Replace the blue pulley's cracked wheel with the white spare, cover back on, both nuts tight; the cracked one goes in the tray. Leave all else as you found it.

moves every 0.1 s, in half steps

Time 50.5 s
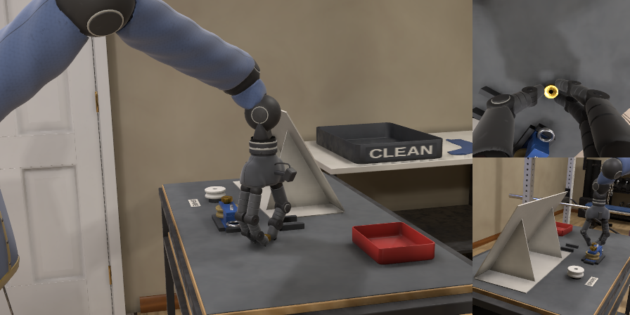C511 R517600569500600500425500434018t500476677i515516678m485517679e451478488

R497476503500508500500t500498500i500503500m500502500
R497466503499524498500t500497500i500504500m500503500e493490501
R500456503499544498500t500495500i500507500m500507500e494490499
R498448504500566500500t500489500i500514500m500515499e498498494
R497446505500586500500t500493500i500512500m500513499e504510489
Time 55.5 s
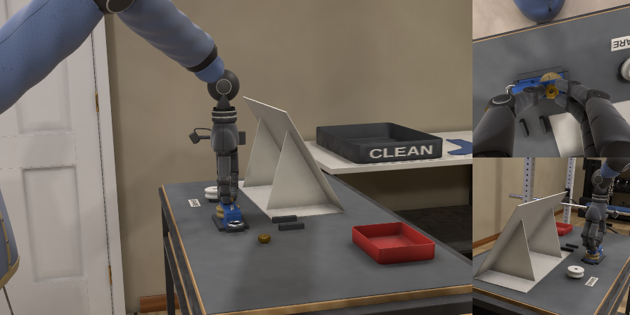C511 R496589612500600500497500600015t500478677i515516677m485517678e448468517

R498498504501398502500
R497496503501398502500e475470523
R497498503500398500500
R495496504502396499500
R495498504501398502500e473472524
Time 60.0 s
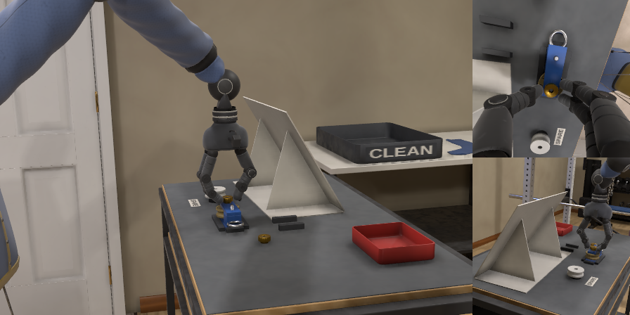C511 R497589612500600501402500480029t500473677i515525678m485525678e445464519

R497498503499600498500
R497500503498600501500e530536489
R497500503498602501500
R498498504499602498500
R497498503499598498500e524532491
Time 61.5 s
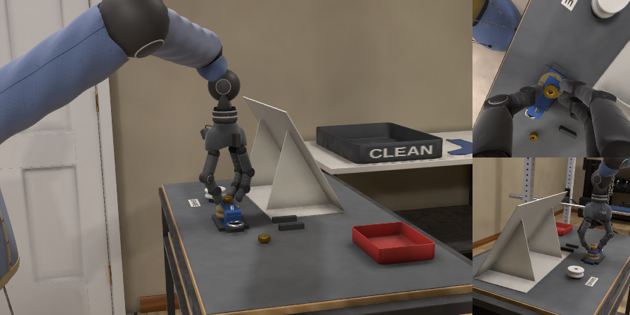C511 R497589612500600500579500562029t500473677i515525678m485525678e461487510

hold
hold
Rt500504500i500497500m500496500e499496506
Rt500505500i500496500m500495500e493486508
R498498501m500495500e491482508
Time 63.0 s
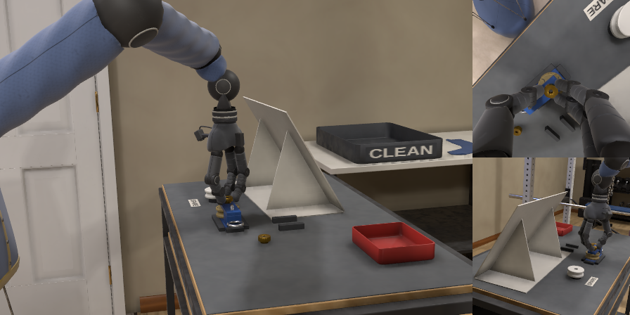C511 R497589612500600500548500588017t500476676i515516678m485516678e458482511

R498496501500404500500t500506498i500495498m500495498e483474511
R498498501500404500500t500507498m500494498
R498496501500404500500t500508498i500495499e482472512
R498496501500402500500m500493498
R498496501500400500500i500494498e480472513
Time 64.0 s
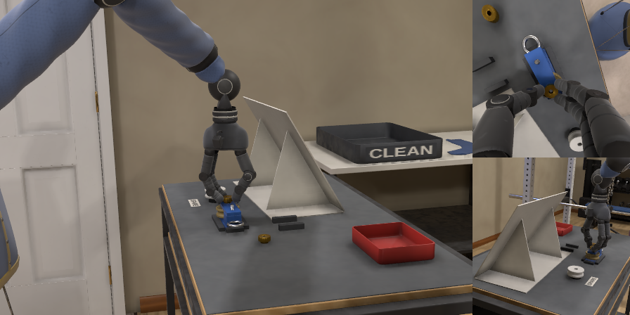C511 R497589612500600500402500520016t500476676i515515678m485516678e446465519

R497498503500398500500e473470521
R498498501501398502500
R498496501501398502500e472470523
R497498503502398499500
R497498503502398499500
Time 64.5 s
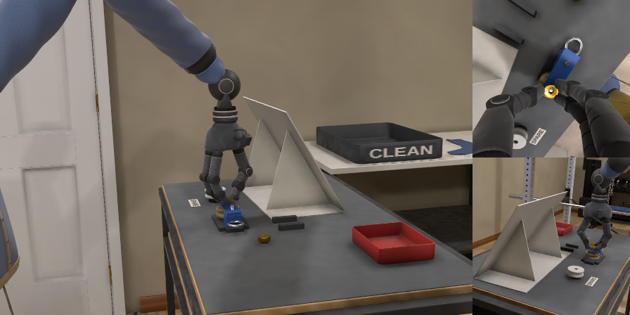C511 R497589612500600500427500431016t500476676i515515678m485516678e438456525

R497496503500394500500e468474531
R498498501500394500500
R498498501501394502500e468474533
R497498500501394502500t500508497i500495499m500493497
R497498500500394500500
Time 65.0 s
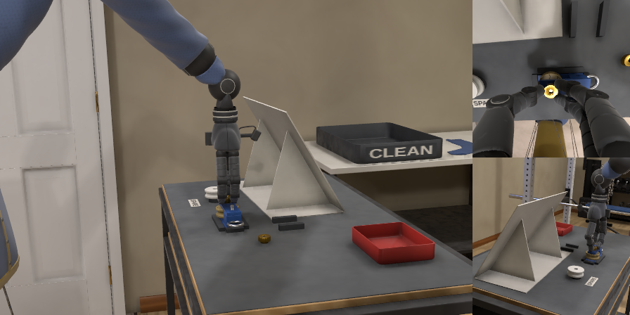C511 R497589612500600500519500402016t500476676i515515678m485516678e428448535

R498498501500394500500
R498498501501396502500
R497496500501394502500e467484542
R497498500502400499500
R497496500502434499500
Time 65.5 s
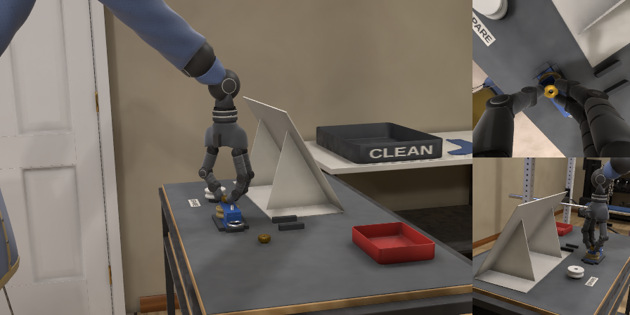C511 R497589612500600500593500462016t500476676i515515678m485516678e419443546

hold
hold
R498498501
hold
hold
Rt500504499i500498499m500496499
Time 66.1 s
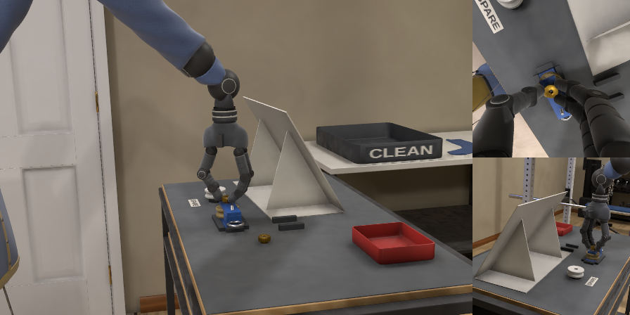C511 R497588612500600500596500472016t500476676i515515678m485516678e418443547

R498498501498504501500t500499500i500499500m500499500e515508490
R498498501498514501500t500498500i500502500m500502500
R497498500500530500500t500497500i500503500m500503500
R496498501499562498500t500497500i500505500m500504500
R497498503499590498500t500497500
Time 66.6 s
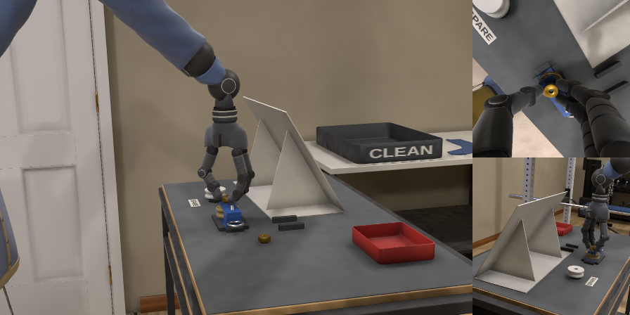C511 R496588612500600500586500449023t500473676i515518679m485519678e422444542

R498498504500604500500t500500499
R498498501500606500500t500503500i500503500m500503500
R498498501499606498500t500503500i500505500m500504500e537526470
R498498504499608498500t500501501
R498498504499606498500
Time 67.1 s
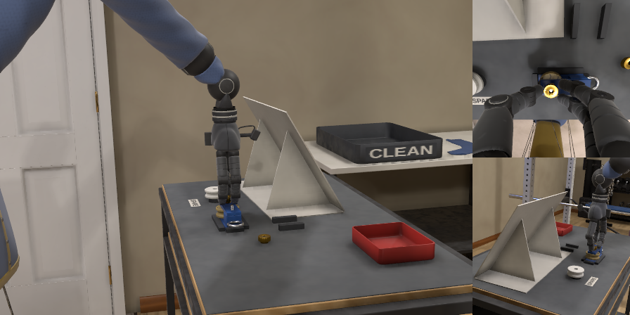C511 R497588612500600500503500400027t500474676i515524678m485524678e432451531

R498500501498606501500e537532473
R498498501498604501500
R497498503499602498500
R497500503499602498500
R497498503497600500500e532532482
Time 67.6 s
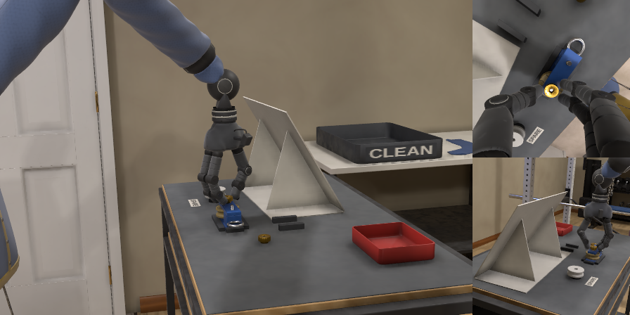C511 R497588612500600501418501443028t500474677i515525679m485524678e441459522

R497498503498600501500
R498498504500602500500e529534485
R498498501499602498500
R497498503497602500500
R497498503498600501500e530536489
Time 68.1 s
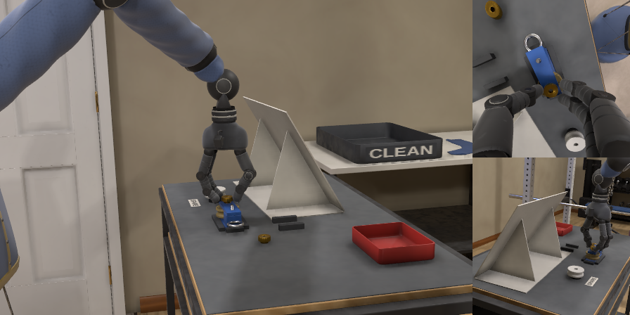C511 R496588612500600500406500534028t500474677i515525679m485524678e448468517

R500500503500602500500
R498498501499602498500e527534489
R496500501497600500500
R497498503499596498500e521530494
R498498504500596500500
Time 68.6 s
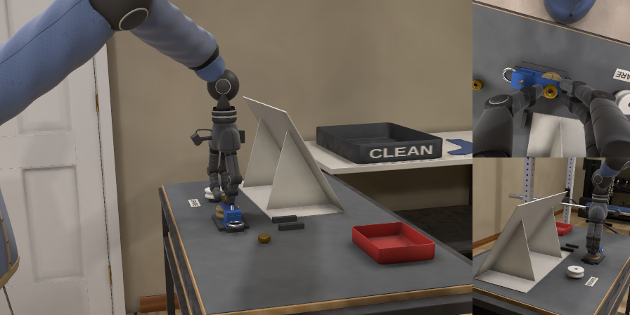C511 R496589612500600500473500596028t500474677i515525679m485524678e455476513

R498498501500596500500
R498500501500596500500e521532494
R497498503500596500500
R498496504497596500500e517528499
R498498501497596500500
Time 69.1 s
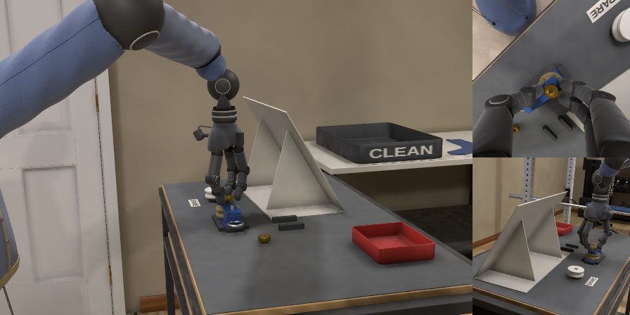C511 R497588612500600500560500580028t500474677i515525679m485524678e459484511

R497500503500568500500
R498500501500528500500
hold
hold
Rt500506500i500494500m500494500e493488503
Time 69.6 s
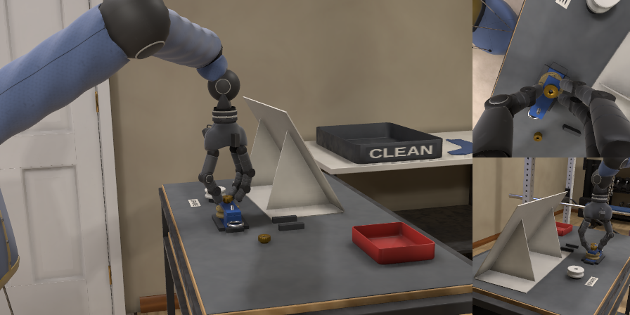C511 R497589612500600500581500558028t500474677i515525679m485524678e461487510

Re489480506
R497496503t500506500i500494500m500494500
Rt500500499i500494499m500494499
R500498503500498500500i500494500m500499500
Ri500494500
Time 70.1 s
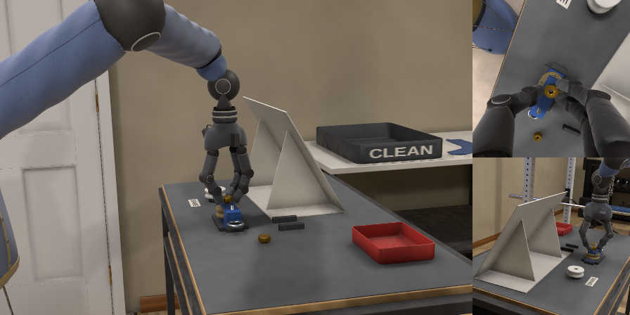C511 R497589612500600500581500559020t500475677i515517678m485518678e460484511

R497498503500496500500t500506498i500499499m500498499
R496498501500494500500t500510497i500498498m500496498
R496498501500490500500t500508498i500500498
R498496501500478500500i500497499
R500496503500448500500t500507498m500495498e491486505
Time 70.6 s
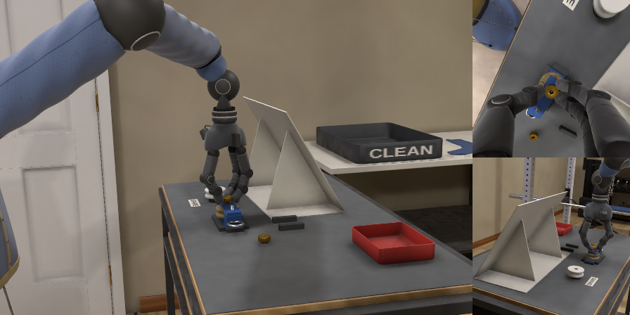C511 R496589612500600500575500566017t500477677i515517678m485518678e459484511

R500496503500418500500i500495498m500494498
R497496503500406500500t500508497e485476510
R497498503500404500500t500509497i500495498m500493498
R498496501500404500500t500510497i500495498m500492498e482472509
R498496501501402502500
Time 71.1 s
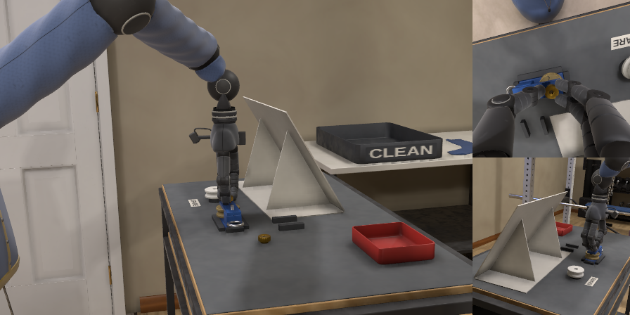C511 R496589612500600500499500600016t500478676i515516677m485518678e454476514

R498496501501400502500e480472511
R498496501502400499500
R497496503502400499500e478470515
R497496503500398500500
R497498503500396500500
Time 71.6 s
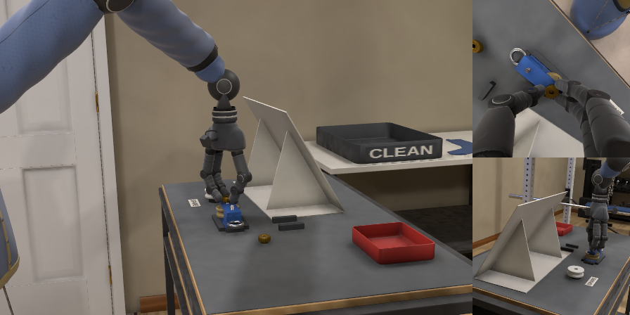C511 R497589612500600500418500558016t500478677i515516677m485517678e448468517

R497498503500398500500e475472520
R497496503500398500500
R497496503500398500500e473470524
R498498501501398502500
R497498503501398502500e474472526
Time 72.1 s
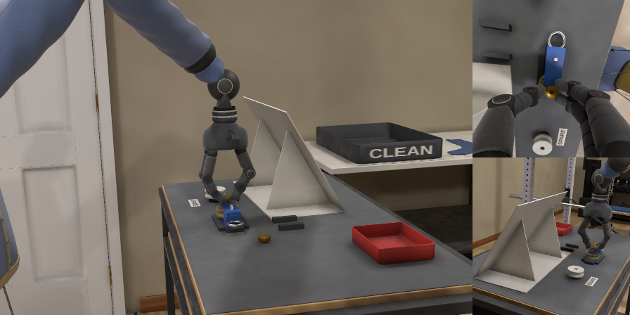C511 R497589612500600500406500465016t500478677i515516677m485517678e441459523

R498498501500398500500
R496498501500398500500
R496498501500398500500e470476529
R497498500501396502500
R497498500501394502500e468476533
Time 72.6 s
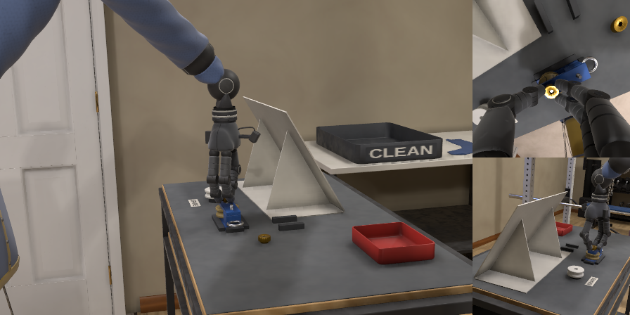C511 R496588612500600500476500403016t500478677i515516677m485517678e432451531

R497498500500394500500
R497498500500394500500
R499498498501394502500
R499498498501394502500e468482541
R499498498502394499500
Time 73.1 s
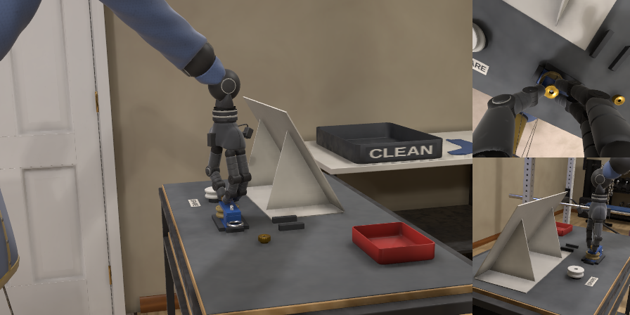C511 R496588612500600500569500428016t500478677i515516677m485517678e422445542

R498496501502394499500
R499498498500428500500
R499498498500472500500
hold
Ri500496500m500492497
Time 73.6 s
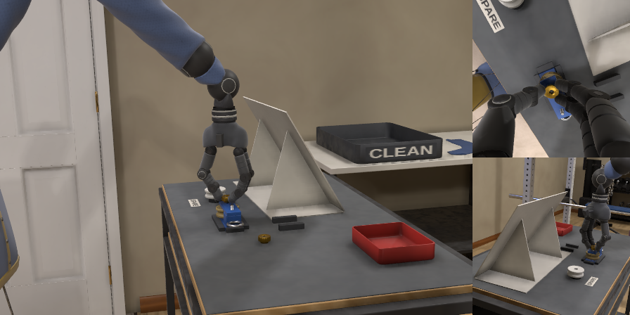C511 R496588612500600500596500473016t500478677i515516677m485517678e417442548

Rt500508497i500497499m500493497
Rt500503499i500499500m500497499
R498498501500504500500t500499500i500500499m500501500e514508492
R498498501500514500500t500498500i500502500m500502500e519510485
R499498498500526500500t500497500i500503500m500503500
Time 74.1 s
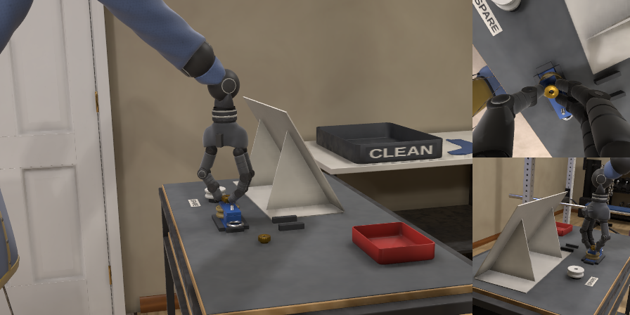C511 R497588612500600500594500467020t500476677i515517678m485519678e418443546

R497498500500556500500t500496500i500505500m500504500
R497498503499588498500i500507500m500506500
R498498501499602498500
R498498504500606500500t500501500
R497498503500608500500m500501500e539528466
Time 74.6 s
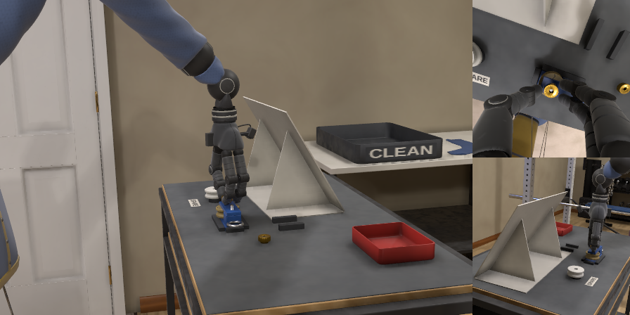C511 R496588612500600501537501407029t500473677i515524678m485525678e426447536

R497498503497608500500
R498498504497606500500
R500498503500606500500
R498500501500604500500e536530471
R497500503499602498500
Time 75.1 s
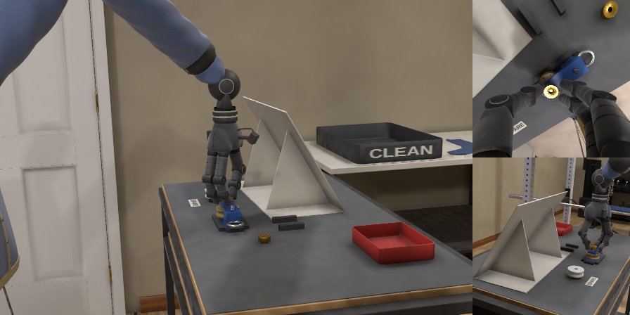C511 R497588612500600501441500419028t500474677i515525678m485525678e436454526

R495498504497602500500
R497498503498602501500
R498498501499600498500e533534481
R498498501499600498500
R497498503498602501500e530534486
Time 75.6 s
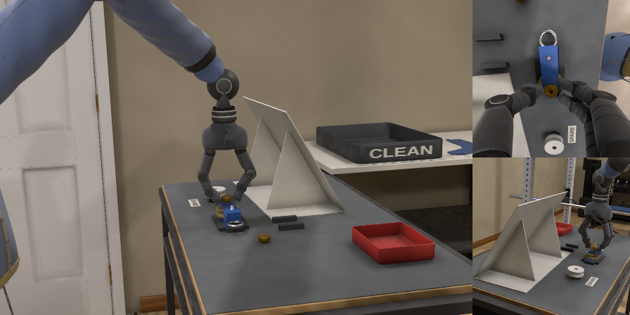C511 R496588612500600501400500502028t500474677i515525678m485525678e444463519

R500498503498600501500
R498498504499600498500
R497498503499600498500e527534486
R498500501500602500500
R497498503498602501500e525534493
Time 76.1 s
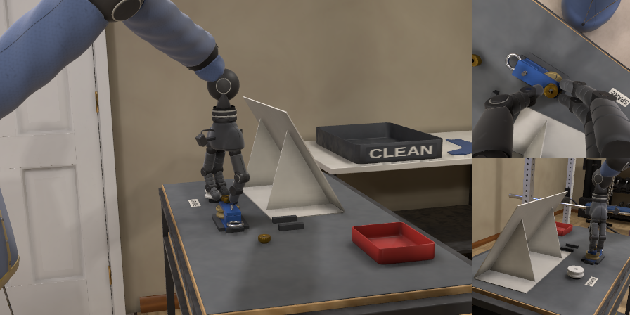C511 R497588612500600501444499583028t500474677i515525678m485525678e452472514

R497500503498600501500
R498498504499598498500
R498498501499596498500e521530494
R498498501500596500500
R497498503500598500500e519530495
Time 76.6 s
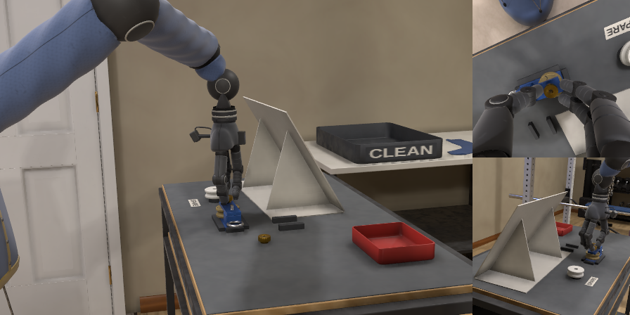C511 R497588612500600501534499594028t500474677i515525678m485525678e457480511

R497500503498598501500
R498498504497596500500
R498498501499572498500e512520498
R497498503500530500500
R497496503500506500500
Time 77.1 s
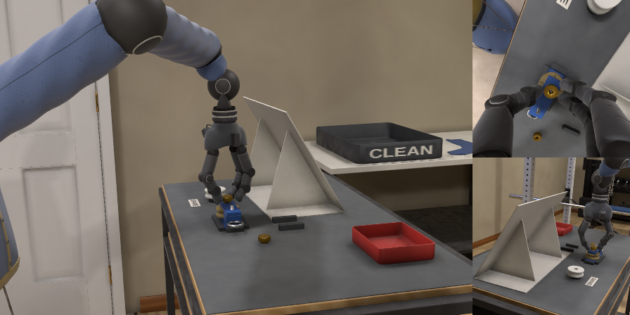C511 R496588612500600500581500559028t500474677i515525678m485525678e460485510

hold
Rt500502500m500498500
Rt500506500i500496501m500494500
Re495490504
R497498500t500501499i500496500m500494499
Ri500494500m500494500
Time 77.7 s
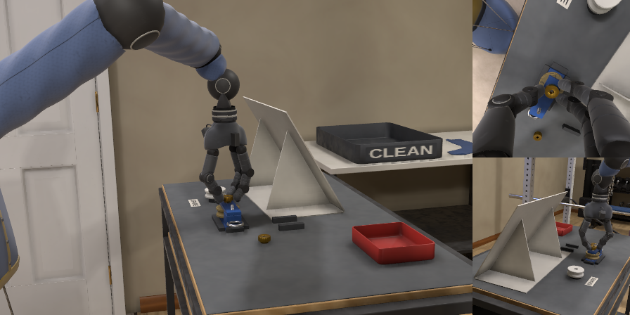C511 R496588612500600500581500559021t500477677i515521679m485520678e459483511

R500500503500498500500i500494499m500499499
hold
R497498503500498500500i500495500
R496498501500496500500i500499500m500499500
R498498501500492500500t500504499i500498499m500496500
